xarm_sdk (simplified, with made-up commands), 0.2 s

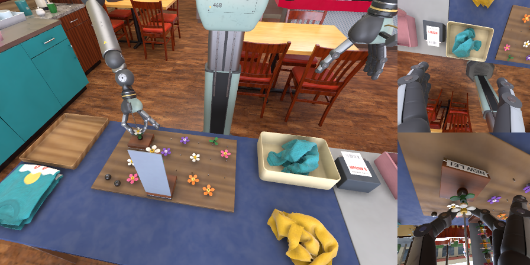R 479 -378 105, 49 20 -85, -33 94 3, 26, tips 0 -23 145, 23 94 137, 0 21 147, -23 90 139. L 469 354 438, 0 0 -100, 0 -100 0, 126, tips 0 76 145, 23 -74 147, 0 -74 147, -23 -74 147. Base. Camera 1045 -38 718, -69 -7 -72, -10 99 0
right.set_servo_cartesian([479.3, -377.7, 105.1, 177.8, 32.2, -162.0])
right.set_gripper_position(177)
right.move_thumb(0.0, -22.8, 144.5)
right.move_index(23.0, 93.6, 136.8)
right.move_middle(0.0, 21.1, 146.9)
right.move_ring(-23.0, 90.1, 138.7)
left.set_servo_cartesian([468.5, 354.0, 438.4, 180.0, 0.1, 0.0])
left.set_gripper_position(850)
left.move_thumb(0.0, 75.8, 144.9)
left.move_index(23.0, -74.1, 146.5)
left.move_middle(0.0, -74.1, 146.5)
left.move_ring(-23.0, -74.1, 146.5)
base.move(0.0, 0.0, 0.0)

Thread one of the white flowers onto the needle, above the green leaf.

right.set_servo_cartesian([478.1, -378.2, 100.5, 177.9, 32.0, -161.9])
right.set_gripper_position(77)
right.move_thumb(0.0, -20.0, 143.7)
right.move_index(23.0, 94.3, 136.2)
right.move_middle(0.0, 14.6, 145.1)
right.move_ring(-23.0, 87.3, 140.3)
left.set_servo_cartesian([468.3, 353.8, 438.7, 180.0, 0.1, 0.0])
base.move(0.0, 0.1, 0.0)
